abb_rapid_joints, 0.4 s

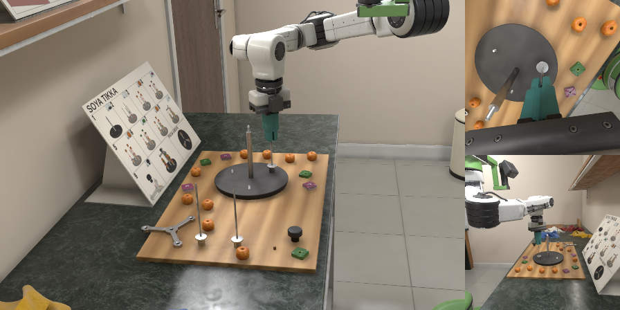R joints 56 74 -93 122 -105 96 122, 671 35 955, 0 0 -100, -84 -54 0, 3. Torso joints 457. Base. Camera 476 1346 1494, 20 -89 -41, -98 -20 -6
MoveAbsJ [56.1,74.4,-93.0,121.7,-104.7,95.7,122.3], vmax, fine, tool0;
g_MoveTo 3.3;
Set_torso [456.6];
Set_base [0.0,0.0,0.0];

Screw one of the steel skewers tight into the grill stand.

MoveAbsJ [56.5,68.7,-89.3,121.6,-107.9,101.6,166.0], vmax, fine, tool0;
g_MoveTo 0.0;
Set_base [0.1,0.0,0.0];
